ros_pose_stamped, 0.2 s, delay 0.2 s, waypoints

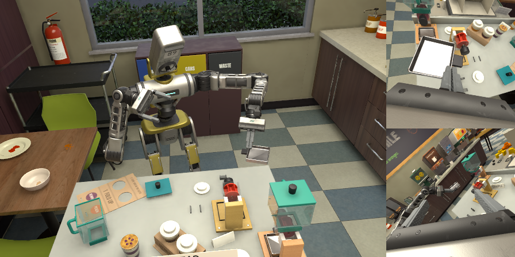R 377 -86 414, 66 74 -16, 62 -65 -43, 110. L 559 236 243, 58 -42 -70, -59 -81 0, 2. Base. Camera 1481 -276 1043, -80 23 -56, 32 95 -6
right_pose: {position: {x: 0.3770, y: -0.0861, z: 0.4138}, orientation: {x: -0.749, y: -0.147, z: -0.515, w: 0.391}}
right_gripper: {position: 0.1100}
left_pose: {position: {x: 0.5594, y: 0.2358, z: 0.2435}, orientation: {x: 0.878, y: -0.285, z: 0.366, w: 0.118}}
left_gripper: {position: 0.0017}
base: {forward: 0.0000, left: 0.0000, turn_left: 0.000}

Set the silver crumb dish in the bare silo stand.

right_pose: {position: {x: 0.3772, y: -0.0859, z: 0.4133}, orientation: {x: -0.749, y: -0.147, z: -0.514, w: 0.391}}
left_pose: {position: {x: 0.5602, y: 0.2355, z: 0.2435}, orientation: {x: 0.880, y: -0.282, z: 0.366, w: 0.114}}
left_gripper: {position: 0.0000}
base: {forward: 0.0890, left: -0.0088, turn_left: -0.199}
